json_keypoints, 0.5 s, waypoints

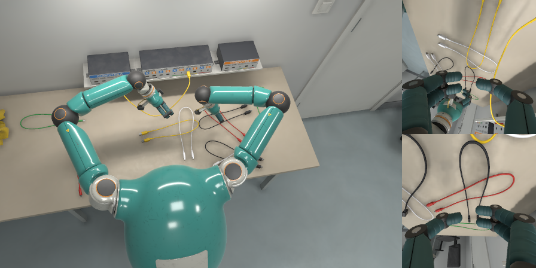R 452 -283 101, 10 -44 -89, 98 22 0, 22, tips 0 -20 130, 12 18 130, -12 19 131. L 453 -40 176, -15 -50 -85, 93 22 -29, 22, tips 0 20 129, 12 -19 130, -12 -19 131. Base. Camera -237 60 1347, 42 -17 -89, -19 -98 10
{"right": {"points": [440.6, -231.2, 208.1, 432.0, -288.0, 100.7, 472.5, -278.9, 100.7], "thumb": [0.0, -19.8, 129.7], "index": [11.5, 18.4, 130.2], "middle": [-11.5, 19.3, 130.6]}, "left": {"points": [470.0, 20.2, 278.4, 472.1, -35.0, 169.9, 433.2, -44.3, 181.9], "thumb": [0.0, 19.9, 129.5], "index": [11.5, -18.9, 130.1], "middle": [-11.5, -19.1, 130.5]}, "base": [0.0, 0.0, 0.000]}

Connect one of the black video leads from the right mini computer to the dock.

{"right": {"points": [440.2, -231.5, 208.1, 431.3, -288.5, 100.8, 472.3, -279.2, 100.7], "thumb": [0.0, -20.1, 130.0], "index": [11.5, 18.3, 130.3], "middle": [-11.5, 19.8, 130.8]}, "left": {"points": [469.8, 19.9, 279.0, 471.9, -35.3, 170.4, 433.0, -44.5, 182.4], "thumb": [0.0, 20.5, 129.4], "index": [11.5, -19.6, 130.4], "middle": [-11.5, -19.4, 131.0]}, "base": [-1.1, -70.9, 0.003]}
